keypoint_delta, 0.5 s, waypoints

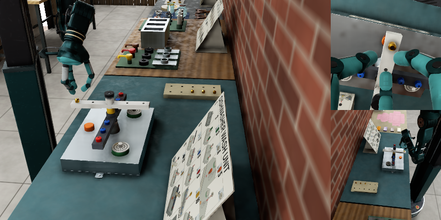R -297 485 1022, -2 100 -1, 40 2 91, 26, tips 0 -22 153, 18 10 152, -18 10 152. Base. Camera 1504, 0 49 87, 100 0 0

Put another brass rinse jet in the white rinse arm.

R621471474508497480473501497t500500500i501500500m500501500 B500500500
